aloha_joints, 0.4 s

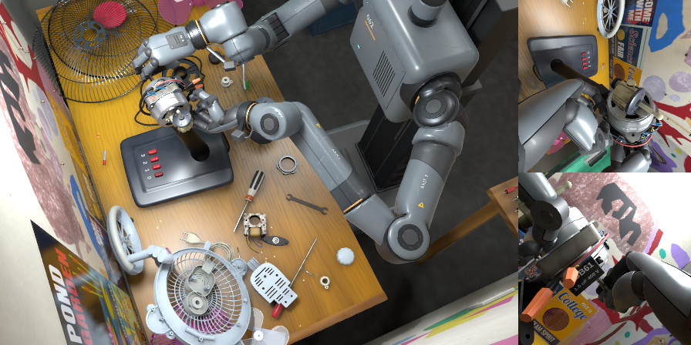R joints 44 13 -20 109 -8 -77 20, 675 -89 390, 64 -10 -77, 77 21 61, 0, tips 15 43 121, 24 50 124, 6 49 121, -14 43 56. L joints 57 65 -49 129 50 -45 -153, 600 2 391, 58 -80 17, -30 -2 95, 2, tips 17 -32 107, 25 -58 107, 6 -44 74, -13 -40 67. Torso joints 589. Base. Camera 676 587 1384, -16 -35 -93, -94 33 4
[1.002, 1.141, -0.856, 2.258, 0.864, -0.778, -2.671, 0.02, 0.017, -0.032, 0.107, 0.025, -0.058, 0.107, 0.006, -0.044, 0.074, -0.013, -0.040, 0.067, 0.768, 0.220, -0.357, 1.906, -0.143, -1.346, 0.348, 0.00, 0.015, 0.043, 0.121, 0.024, 0.050, 0.124, 0.006, 0.049, 0.121, -0.014, 0.043, 0.056, 0.589, 0.000, 0.000, 0.000]

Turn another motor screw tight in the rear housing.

[0.996, 1.135, -0.861, 2.252, 0.853, -0.770, -2.672, 0.06, 0.017, -0.032, 0.107, 0.025, -0.064, 0.111, 0.006, -0.044, 0.074, -0.013, -0.040, 0.067, 0.774, 0.219, -0.357, 1.907, -0.141, -1.353, 0.346, 0.00, 0.022, 0.071, 0.106, 0.023, 0.032, 0.115, 0.006, 0.041, 0.116, -0.013, 0.043, 0.057, 0.590, 0.000, 0.000, 0.000]
